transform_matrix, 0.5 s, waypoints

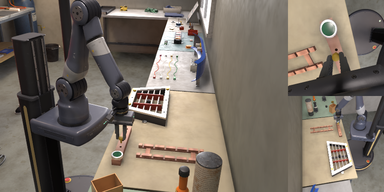R 334 -33 865, 0 0 -100, -97 -26 0, 20. Camera 864 -978 1579, -37 82 -43, 91 42 2
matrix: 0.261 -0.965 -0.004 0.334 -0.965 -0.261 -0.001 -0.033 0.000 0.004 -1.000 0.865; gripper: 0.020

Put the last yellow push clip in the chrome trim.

matrix: 0.261 -0.965 -0.005 0.354 -0.965 -0.261 0.000 0.059 -0.001 0.004 -1.000 0.902; gripper: 0.000
